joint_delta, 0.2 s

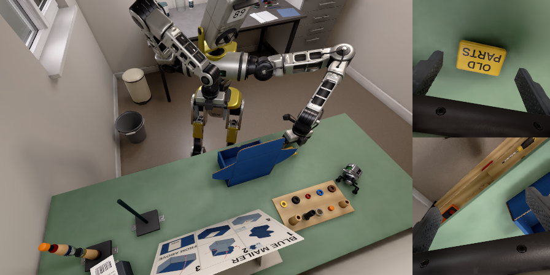R joints 154 1 -123 115 -28 54 -109, 278 17 204, 0 0 -100, 0 100 0, 110. L joints 21 106 -40 127 91 -66 56, 283 406 52, 0 0 -100, -46 89 0, 95. Torso joints 411. Base. Camera 839 124 828, -57 -14 -81, -19 98 -3

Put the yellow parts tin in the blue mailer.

R499499500499500500500500 L483474492486470510509500 B500500500
